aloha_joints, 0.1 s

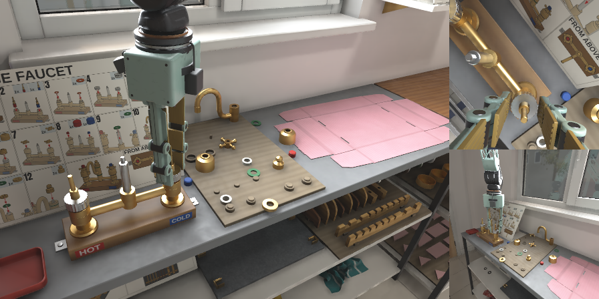R joints -37 48 110 0 22 -7, 615 439 900, 0 0 -100, 69 -72 0, 44. Torso joints 231. Camera 109 617 1303, 71 -42 -56, -48 -87 5
[-0.644, 0.841, 1.920, 0.000, 0.379, -0.120, 0.25, 0.231]

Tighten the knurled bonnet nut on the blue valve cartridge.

[-0.643, 0.841, 1.920, 0.000, 0.379, -0.487, 0.25, 0.231]
